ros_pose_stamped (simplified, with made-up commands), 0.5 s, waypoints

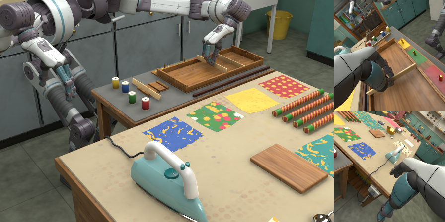R 603 -574 188, 0 0 -100, 100 0 0, 119, tips 21 -14 152, 30 130 154, 6 130 155. L 731 189 52, -1 -5 -100, 30 95 -5, 0, tips 22 -46 152, 31 -66 155, 5 -65 154. Base. Camera 1597 -1317 808, -51 69 -51, 80 60 0
right_pose: {position: {x: 0.6027, y: -0.5741, z: 0.1882}, orientation: {x: 0.707, y: 0.707, z: 0.000, w: 0.000}}
right_gripper: {position: 0.1190}
right_thumb: {thumb_x: 0.0213, thumb_y: -0.0135, thumb_z: 0.1519}
right_index: {index_x: 0.0300, index_y: 0.1296, index_z: 0.1536}
right_middle: {middle_x: 0.0057, middle_y: 0.1302, middle_z: 0.1545}
left_pose: {position: {x: 0.7310, y: 0.1894, z: 0.0517}, orientation: {x: -0.150, y: -0.988, z: 0.026, w: 0.002}}
left_gripper: {position: 0.0000}
left_thumb: {thumb_x: 0.0221, thumb_y: -0.0460, thumb_z: 0.1525}
left_index: {index_x: 0.0307, index_y: -0.0656, index_z: 0.1545}
left_middle: {middle_x: 0.0052, middle_y: -0.0654, middle_z: 0.1540}
base: {forward: 0.0000, left: 0.0000, turn_left: 0.000}

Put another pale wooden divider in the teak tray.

right_pose: {position: {x: 0.6028, y: -0.5743, z: 0.1881}, orientation: {x: 0.707, y: 0.707, z: 0.000, w: 0.000}}
left_pose: {position: {x: 0.7313, y: 0.1892, z: 0.0475}, orientation: {x: -0.150, y: -0.988, z: 0.026, w: 0.002}}
left_thumb: {thumb_x: 0.0247, thumb_y: -0.0671, thumb_z: 0.1444}
left_index: {index_x: 0.0293, index_y: -0.0510, index_z: 0.1484}
left_middle: {middle_x: 0.0062, middle_y: -0.0568, middle_z: 0.1494}
